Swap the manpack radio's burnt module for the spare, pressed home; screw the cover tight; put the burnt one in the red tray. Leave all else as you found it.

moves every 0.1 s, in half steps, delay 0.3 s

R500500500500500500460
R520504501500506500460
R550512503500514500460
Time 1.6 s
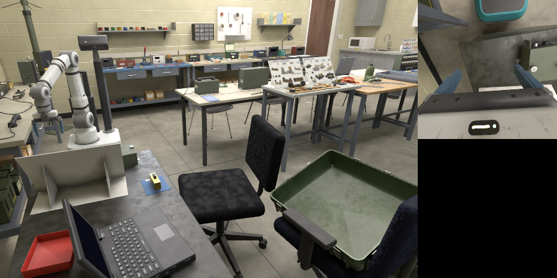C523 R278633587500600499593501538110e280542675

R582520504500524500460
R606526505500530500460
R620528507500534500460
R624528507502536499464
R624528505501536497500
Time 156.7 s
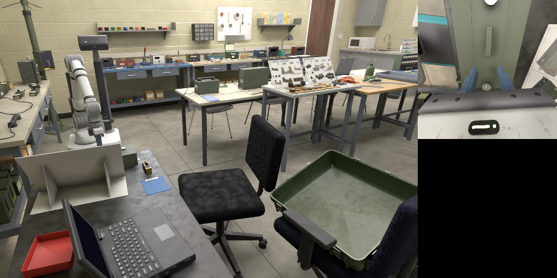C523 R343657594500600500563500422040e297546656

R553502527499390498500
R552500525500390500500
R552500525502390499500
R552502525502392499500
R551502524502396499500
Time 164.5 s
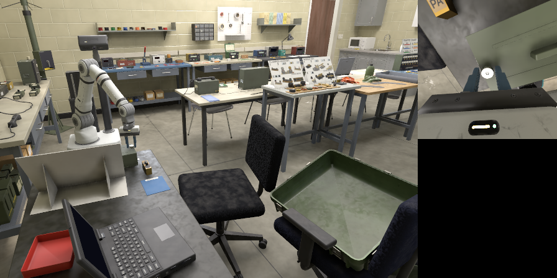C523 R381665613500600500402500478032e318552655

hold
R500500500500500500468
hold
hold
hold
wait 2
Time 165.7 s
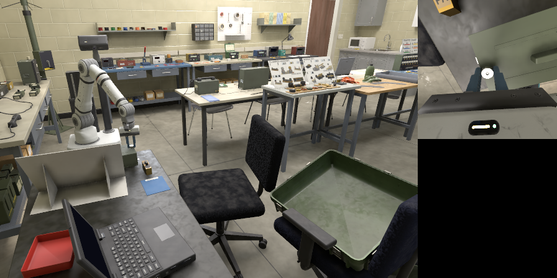C523 R381665613500600500403500476024e317552655

R500502500500606500500
R500502500498608501500
R500502500499608503500
R500500500501608502500
R500500500500608500500
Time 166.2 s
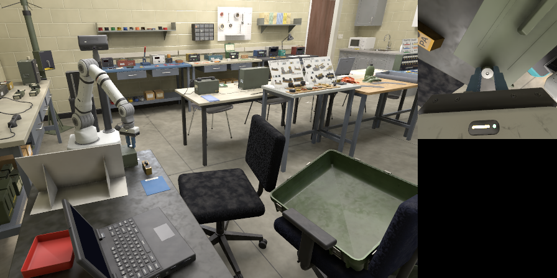C523 R381665613500600500411500545024e317552655

R500500500500608500500
R500500500501606502500
R500500500499606503500
R500500500498606501500
R500500500500608500500
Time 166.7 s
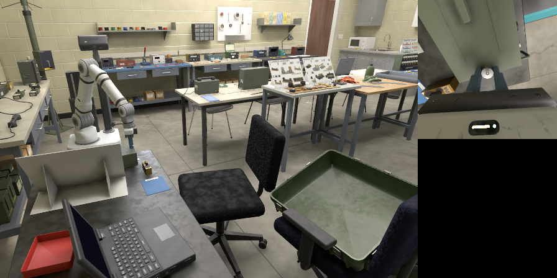C523 R381665613500600500487500599024e317552655

R500500500498608501500
R500500500498608501500
R499500498498606501500
R499500498501606502500
R499500498499606503500
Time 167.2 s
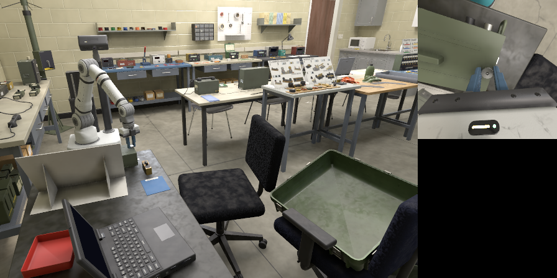C523 R381665613500600500575500567024e317552655

R499500498499608503500
R499500498498608501500
R499500498498608501500
R499500498499606503500
R499500498499606503500
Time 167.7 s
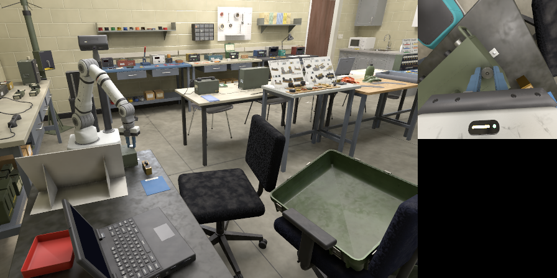C523 R381665613500600500597500477024e317552655

R497500499499606503500
R497500499499608503500
R497500499499608503500
R497500499499592503500
R498500501500566500500
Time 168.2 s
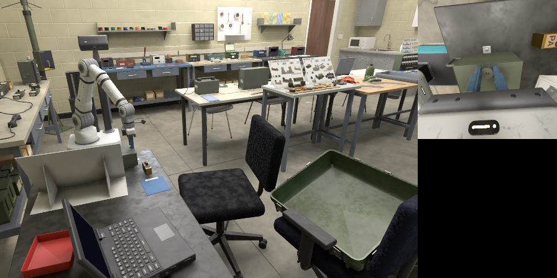C523 R381665613500600500536500407024e317552655

R498500501500538500500
R498500501501516502500
hold
hold
R498500501500500500514
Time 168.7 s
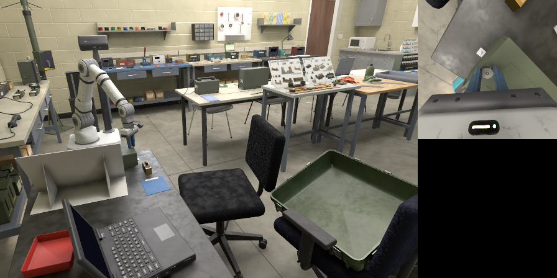C523 R381665613501600500467500406024e317552655

R498500501500500500508
hold
hold
hold
hold
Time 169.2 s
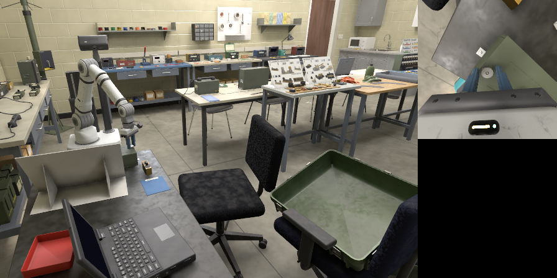C523 R381665613501600500465500406038e317552655

R500500500500498500500
R500500500500484500500
R500500500500464500500
R500500500500434500500
R500500500500408500500
R500498500500396500500
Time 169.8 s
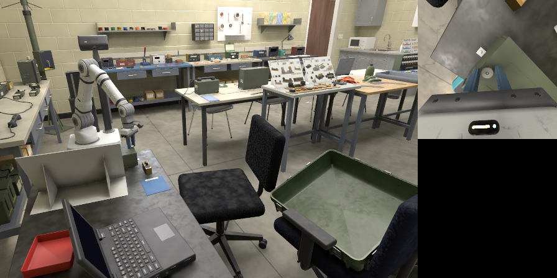C523 R381665613500600500473500404032e317552655

R500498500500394500500
R500500500502394499500
R500500500502394499500
R500500500502394499500
R500498500500392500500
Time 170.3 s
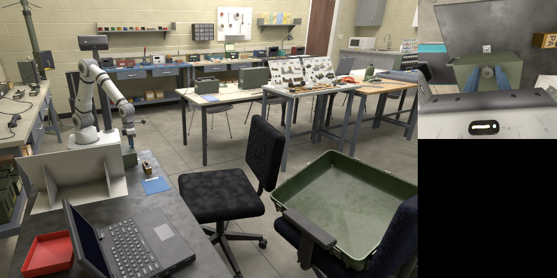C523 R381665613500600500554500416032e317552655

R500500500500392500500
R500500500502392499500
R500500500502394499500
R500500500502394499500
R500500500499394498500
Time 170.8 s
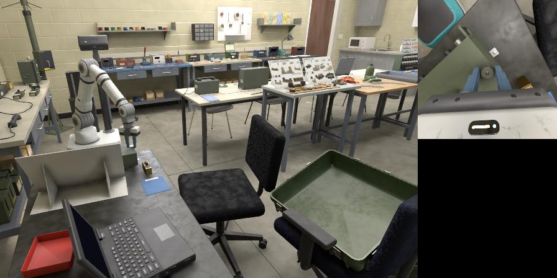C523 R381665613500600500600500497032e318552655

R500500500499392498500
R500498500500392500500
R500500500500394500500
R500500500502394499500
R498500501502394499500
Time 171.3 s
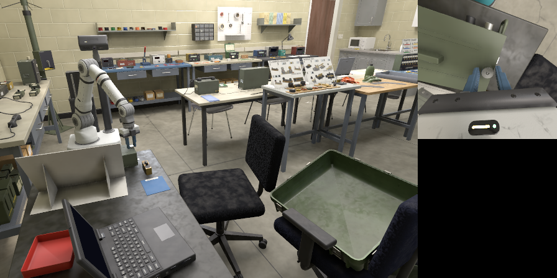C523 R381665613500600500559500581032e317552655

R500500500500392500500
R500500500500392500500
R500498500500394500500
R500498500500394500500
R500500500500392500500
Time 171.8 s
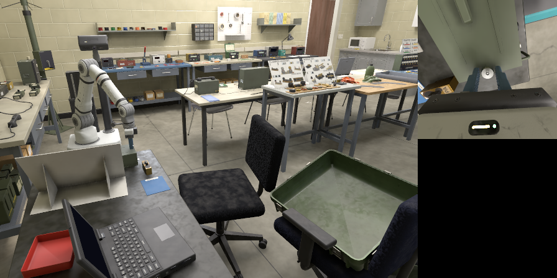C523 R381666613500600500467500594032e318552655

R500500500502392499500
R500500500502394499500
R500498500501398497500
R500500500499420498500
R500500500500446500500
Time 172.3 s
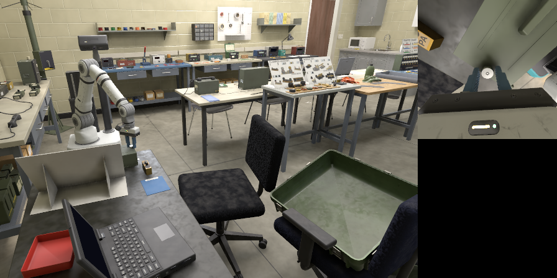C523 R381665613500600500404500527032e318552655

R500500500500474500500
R500500500500492500500
hold
hold
R500500500500500500468
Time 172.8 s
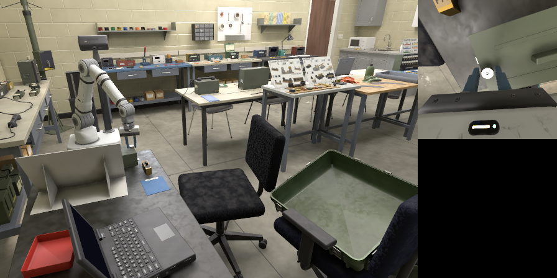C523 R381665613500600500403500475032e318552655

hold
hold
hold
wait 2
R500498500500502500500
R500500500500516500500
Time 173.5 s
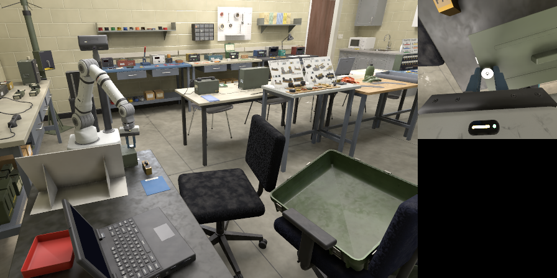C523 R381666613500600500403500474025e318552655

R500500500500536500500
R500500500500566500500
R500500500500592500500
R500500500500604500500
R500500500498606501500
R500500500498608501500
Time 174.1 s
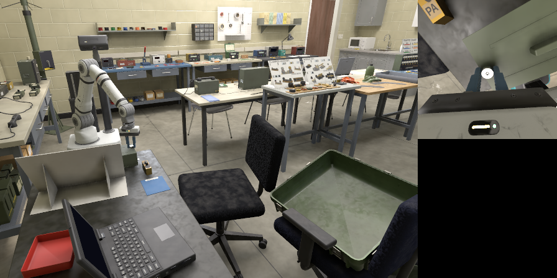C523 R381666613500600500400500500025e318552655

R500500500501608502500
R500500500501606502500
R500500500500606500500
R500500500498608501500
R500500500498608501500
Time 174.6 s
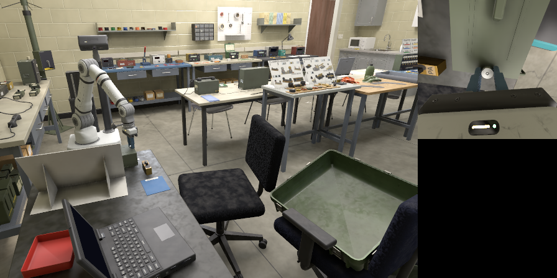C523 R381666613500600500443500582025e318552655

R500500500500606500500
R500500500500606500500
R500500500500608500500
R500500500500608500500
R500500500499606503500
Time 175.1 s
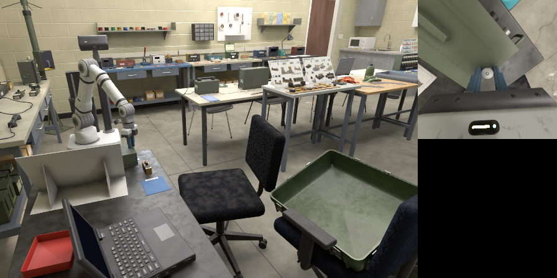C523 R381666613500600500535500594025e317552655

R499500498499606503500
R499500498498608501500
R499498498498608501500
R499498498498606501500
R499498498498606501500
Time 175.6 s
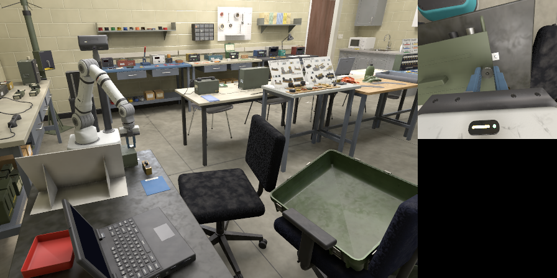C523 R381666613500600500597500525025e318552655

R499498498499608503500
R499498498501608502500
R499498498501606502500
R499498498498606501500
R497498499499608503500
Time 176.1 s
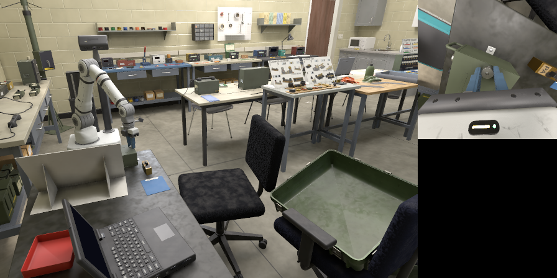C523 R381666613500600500575500434025e318552655

R498498501499604503500
R498498501498580501500
R498498501500552500500
R498498501500526500500
hold
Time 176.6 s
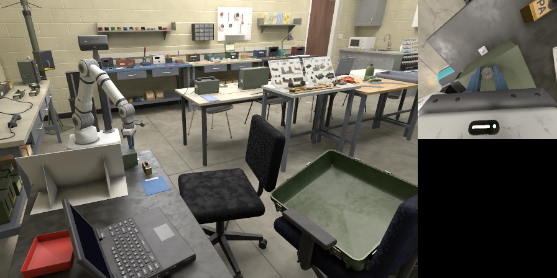C523 R381666613500600500489500401025e318552655

hold
R498498501500500500514
R498498501500500500508
hold
hold
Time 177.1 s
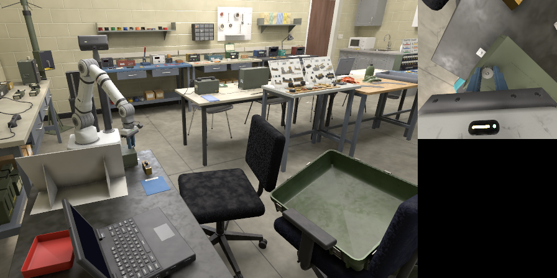C523 R381666613500600500465500406025e318552655

hold
hold
R500500500500498500500
R500500500500484500500
R500500500500464500500
R500500500500434500500
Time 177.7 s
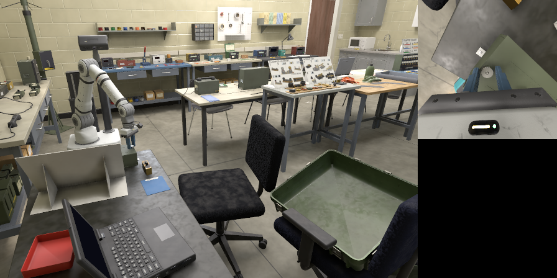C523 R381666613500600500465500406033e317552655

R500500500500408500500
R500500500500396500500
R500500500502394499500
R500500500502394499500
R500498500500392500500
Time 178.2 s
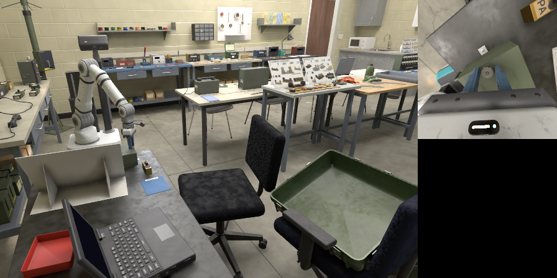C523 R381666613500600500509500400033e318552655

R500498500500392500500
R500500500502394499500
R500500500502394499500
R500500500500392500500
R500498500500392500500
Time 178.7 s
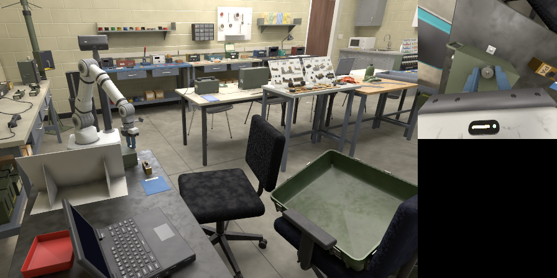C523 R381665613500600500587500451033e318552655

R500500500502394499500
R500500500502394499500
R500500500500394500500
R500500500500392500500
R500500500502392499500
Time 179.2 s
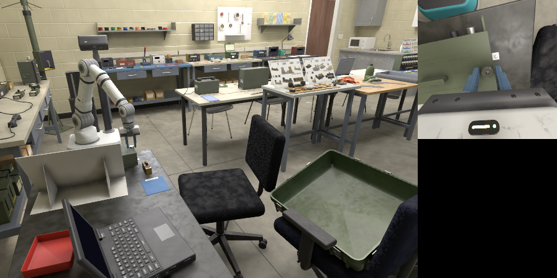C523 R381666613500600500590500543033e318552655

R500500500502394499500
R500498500500394500500
R500498500499392498500
R500500500501392497500
R500500500502394499500
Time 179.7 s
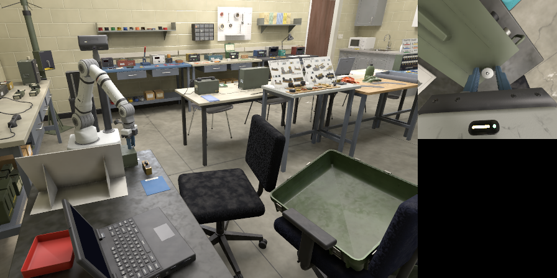C523 R381666613500600500515500599033e318552654

R500500500500394500500
R500500500500394500500
R498500501500392500500
R500500500500392500500
R500498500501398497500
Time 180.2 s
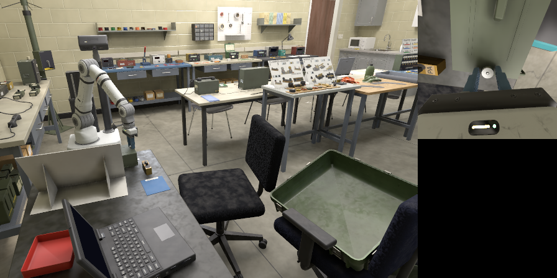C523 R381666613500600500427500569033e318552654

R500498500502420499500
R500500500500448500500
R500500500500474500500
hold
hold
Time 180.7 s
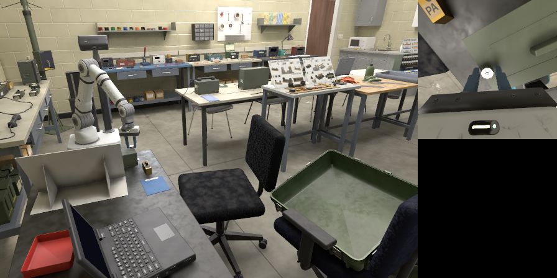C523 R381665613500600500401500486033e318552654

R501500502500500500500
R501500502500500500468
R500500500
hold
hold
R500500500500502500500
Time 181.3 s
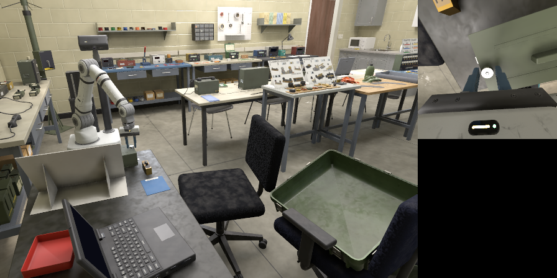C523 R381666613500600500403500475033e318552655

R500500500500516500500
R500500500500536500500
R500500500498566501500
R500500500498592501500
R500500500498604501500
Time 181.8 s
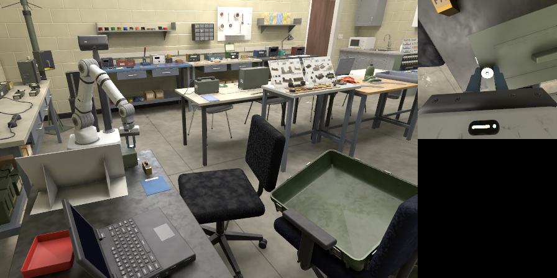C523 R381666613500600500402500479025e318552654

R500500500500606500500
R500500500500606500500
R500500500499606503500
R500500500499608503500
R500500500500608500500
